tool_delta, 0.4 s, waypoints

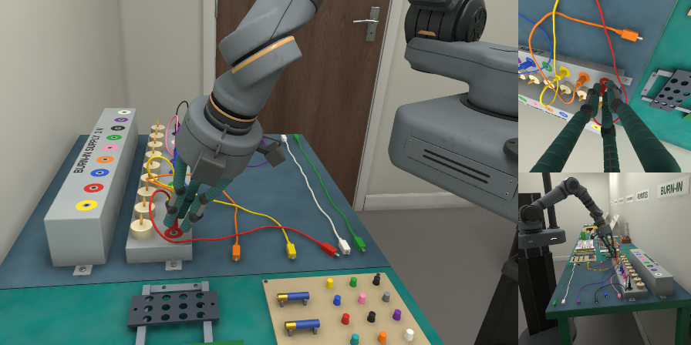R -101 352 545, -36 90 23, 77 43 -47, 15. Base. Camera 415, 3 44 90, 100 -6 0

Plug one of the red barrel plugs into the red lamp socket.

R500508516500500500485 B500500500
